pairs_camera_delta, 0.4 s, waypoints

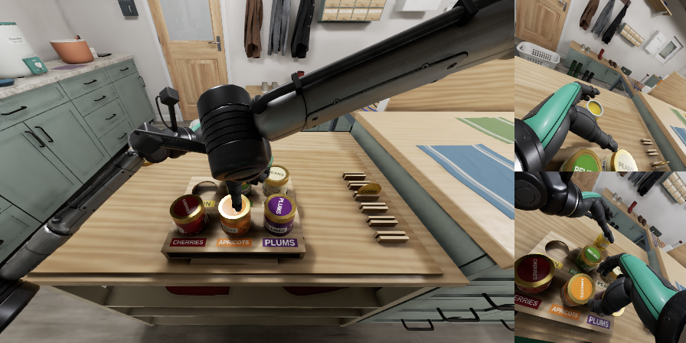R -32 41 359, -4 74 67, 12 -67 74, 59, tips 15 10 124, 24 84 125, 6 84 125, -10 40 66, -22 39 59. L -49 -102 482, 92 15 37, 18 66 -73, 96, tips 15 13 123, 21 -106 124, 4 -107 125, -13 -107 122, -28 -104 102. Base. Head 0 30. Camera 435, 0 -75 -66

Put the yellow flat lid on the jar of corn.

R: position x=+105 y=-14 z=+15 rotation rx=+0.0 ry=-2.7 rz=+0.2 grip=-32 thumb thumb_x=+0 thumb_y=+16 thumb_z=+0 index index_x=+0 index_y=-19 index_z=+0 middle middle_x=+0 middle_y=-19 middle_z=+0 ring ring_x=+0 ring_y=+0 ring_z=-1 little little_x=+1 little_y=-1 little_z=+0 | L: position x=-25 y=-22 z=+73 rotation rx=-0.6 ry=+10.7 rz=+9.0 thumb thumb_x=+0 thumb_y=-1 thumb_z=+0 index index_x=+0 index_y=-1 index_z=-1 middle middle_x=+0 middle_y=+0 middle_z=+0 ring ring_x=+0 ring_y=+0 ring_z=+0 little little_x=+0 little_y=+0 little_z=+0 | base forward=+0 left=+0 turn_left=+0.0
